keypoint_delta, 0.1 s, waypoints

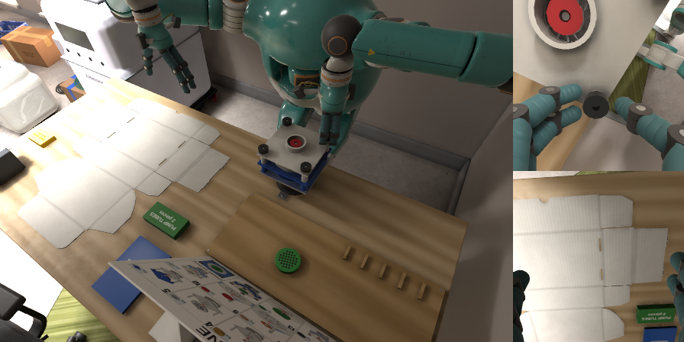R -263 449 709, 0 100 0, 83 0 -56, 126, tips 0 -75 146, 12 74 147, -12 74 147. L 135 515 541, 0 100 0, 15 0 99, 30, tips 0 24 146, 12 -23 147, -12 -23 147. Base. Camera 1406, -5 77 64, 100 7 0

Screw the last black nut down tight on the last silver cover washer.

R500500500500500500500501501 L499500500475500503525500498t500500500i500500500m500500499 B499500500
